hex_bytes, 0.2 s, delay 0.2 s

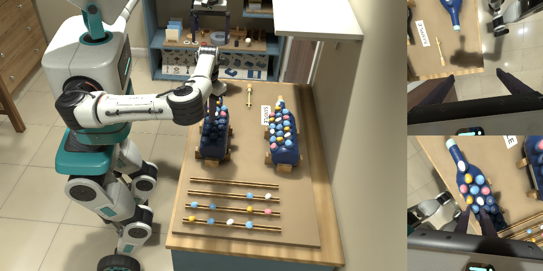R 16 839 973, 0 100 0, 73 0 -69, 28. L 26 734 1360, 0 100 0, -99 0 11, 128. Base. Camera 988, 0 69 72, 100 0 0

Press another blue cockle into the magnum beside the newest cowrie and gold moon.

7FF8017A9800800800C8D800800800800800800000800800800
